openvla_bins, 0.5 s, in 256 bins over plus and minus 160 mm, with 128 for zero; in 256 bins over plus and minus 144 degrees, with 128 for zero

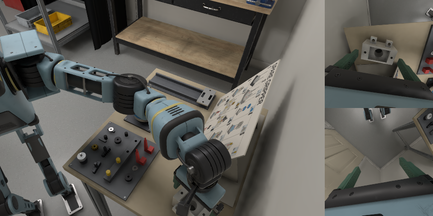R -494 141 351, -3 68 74, 87 -35 35, 110. L 84 247 618, -4 68 74, -69 -55 47, 110. Base. Camera 1554, 3 -68 -74

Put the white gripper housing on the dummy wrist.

128 128 128 128 128 128 255 128 128 129 128 128 128 255 128 128 128
